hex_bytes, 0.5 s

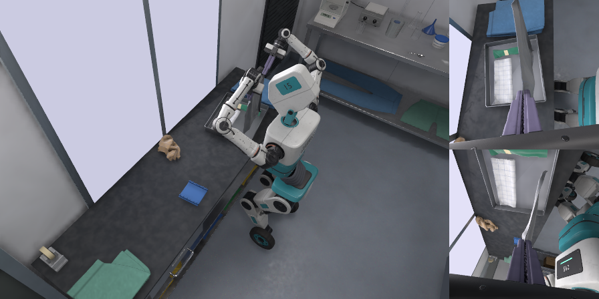R 320 1224 1611, -40 74 -55, 87 10 -49, 2. L 216 1236 1389, 6 92 39, 92 10 -37, 2. Base. Camera 1639, 4 78 62, 100 -6 0

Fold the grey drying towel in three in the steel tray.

84A7ED862800800800FDC7D37E986B7F37E87FBFB1800800800
